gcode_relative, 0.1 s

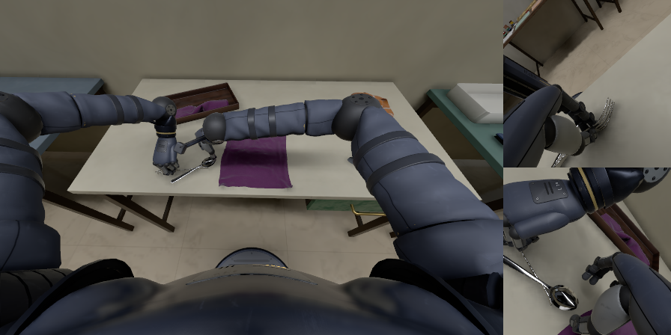R 506 159 907, 0 0 -100, 81 58 0, 55, tips 15 12 124, 24 82 125, 6 82 125, -10 41 66, -21 39 59. L 462 307 861, 0 0 -100, 99 -15 0, 0, tips 15 -39 124, 23 -51 125, 5 -53 125, -10 -42 56, -22 -42 51. Base. Head 0 57. Camera 120 0 1403, 54 0 -84, 0 -100 0

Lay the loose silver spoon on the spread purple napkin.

T1 G91 G1 X0.0 Y0.0 Z0.0 A0.0 B0.0 C0.0 S55.2
T2 G91 G1 X0.2 Y2.5 Z-0.1
